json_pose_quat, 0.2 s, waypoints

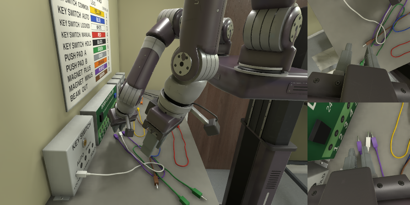R 487 47 64, 30 -50 -81, -84 -54 1, 14. L 351 312 167, 30 -23 -93, -57 -82 2, 30. Base. Camera 358 672 419, -2 -93 -36, -100 1 4
{"right": {"position": [0.487, 0.047, 0.064], "rotation": [0.152, 0.836, -0.456, 0.265], "gripper": 0.014}, "left": {"position": [0.351, 0.312, 0.167], "rotation": [0.065, 0.936, -0.294, 0.180], "gripper": 0.030}, "base": [0.000, 0.000, 0.000]}

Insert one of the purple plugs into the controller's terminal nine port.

{"right": {"position": [0.494, 0.036, 0.047], "rotation": [0.152, 0.835, -0.459, 0.264], "gripper": 0.012}}
